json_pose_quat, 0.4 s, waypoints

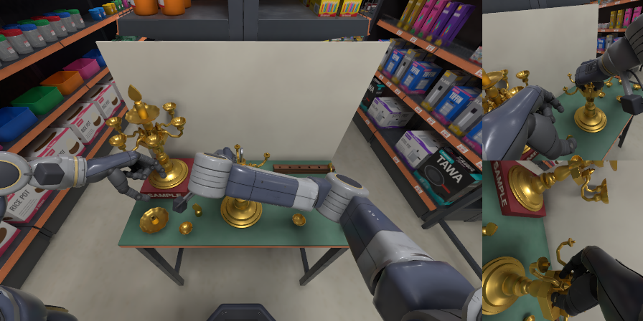R 468 30 222, 25 -45 -86, 86 50 -1, 15, tips 15 25 125, 15 66 125, 7 43 69, -10 41 61, -22 40 55. L 386 212 292, -6 -52 -85, -90 40 -18, 32, tips 15 -14 124, 15 -79 125, 6 -43 74, -10 -40 66, -21 -39 59. Base. Head 0 47. Camera 113 2 672, 68 0 -73, 0 -100 0
{"right": {"position": [0.468, 0.030, 0.222], "rotation": [0.230, 0.479, 0.836, -0.140], "gripper": 0.015, "thumb": [0.015, 0.025, 0.125], "index": [0.015, 0.066, 0.125], "middle": [0.007, 0.043, 0.069], "ring": [-0.010, 0.041, 0.061], "little": [-0.022, 0.040, 0.055]}, "left": {"position": [0.386, 0.212, 0.292], "rotation": [0.171, 0.503, -0.819, 0.215], "gripper": 0.032, "thumb": [0.015, -0.014, 0.124], "index": [0.015, -0.079, 0.125], "middle": [0.006, -0.043, 0.074], "ring": [-0.010, -0.040, 0.066], "little": [-0.021, -0.039, 0.059]}, "base": [0.000, 0.000, 0.000], "head": [-0.001, 0.819]}

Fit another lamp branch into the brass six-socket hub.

{"right": {"position": [0.468, 0.030, 0.224], "index": [0.014, 0.069, 0.126], "middle": [0.007, 0.043, 0.074], "ring": [-0.010, 0.041, 0.065], "little": [-0.022, 0.040, 0.058]}}
